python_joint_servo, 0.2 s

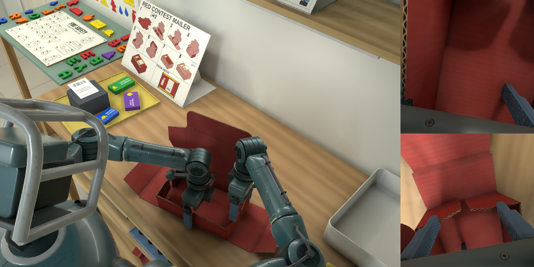R joints 72 32 -72 85 79 -101 -41, 496 -165 86, -9 0 -100, -100 -3 9, 86. L joints 73 4 -87 73 74 -88 -18, 462 -45 16, -2 0 -100, 100 4 -2, 109. Torso joints 340. Base. Camera -129 -414 997, 62 38 -69, 52 -85 0
right.servo_j([1.262, 0.566, -1.248, 1.492, 1.373, -1.764, -0.720])
right.gripper.move(0.086)
left.servo_j([1.269, 0.062, -1.515, 1.276, 1.297, -1.528, -0.319])
left.gripper.move(0.109)
torso.move(0.340)
base.move(0.000, 0.000, 0.000)

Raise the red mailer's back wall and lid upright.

right.servo_j([1.259, 0.554, -1.253, 1.460, 1.381, -1.769, -0.737])
left.servo_j([1.248, 0.044, -1.517, 1.207, 1.325, -1.528, -0.373])
left.gripper.move(0.110)
torso.move(0.339)
